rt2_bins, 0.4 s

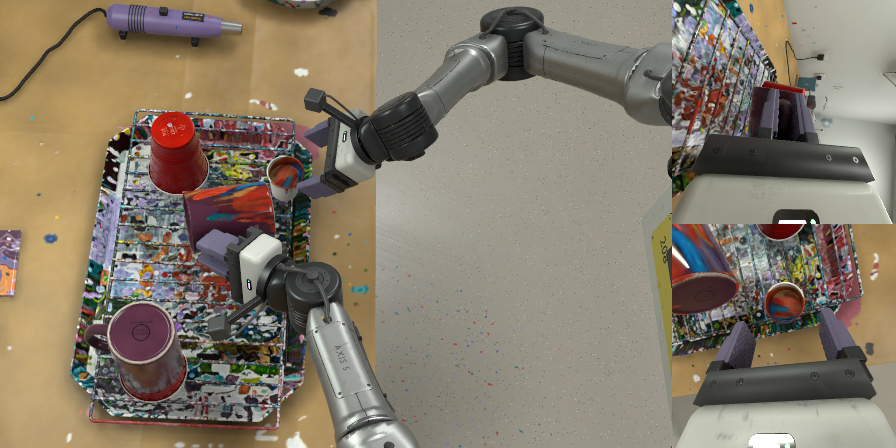R 538 -248 128, 66 -5 -75, -8 -100 0, 80. L 674 -84 159, 81 -50 -30, 8 -41 91, 16. Camera 585 433 1275, -6 -45 -89, -100 -2 8

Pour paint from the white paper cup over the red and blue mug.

0 128 128 128 128 128 128 38 128 131 128 124 128 134 254
